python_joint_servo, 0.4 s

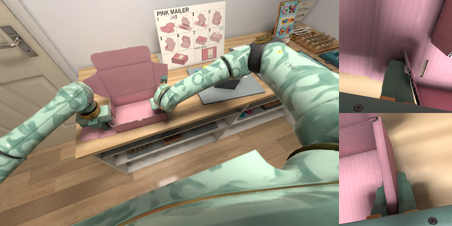R joints 88 29 -114 109 60 -83 126, 507 -115 24, 55 -3 -84, -5 -100 0, 9. L joints 58 31 -64 98 98 -119 94, 467 153 21, 0 -1 -100, -7 -100 1, 0. Torso joints 322. Base. Camera 137 -23 524, 51 -18 -84, -34 -94 0
right.servo_j([1.537, 0.497, -1.987, 1.903, 1.044, -1.451, 2.206])
right.gripper.move(0.009)
left.servo_j([1.006, 0.548, -1.114, 1.714, 1.711, -2.077, 1.633])
left.gripper.move(0.000)
torso.move(0.322)
base.move(0.000, 0.000, 0.000)

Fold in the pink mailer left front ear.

right.servo_j([1.520, 0.496, -1.996, 1.904, 0.990, -1.458, 2.233])
right.gripper.move(0.000)
left.servo_j([1.061, 0.376, -1.174, 1.607, 1.688, -2.086, 1.716])
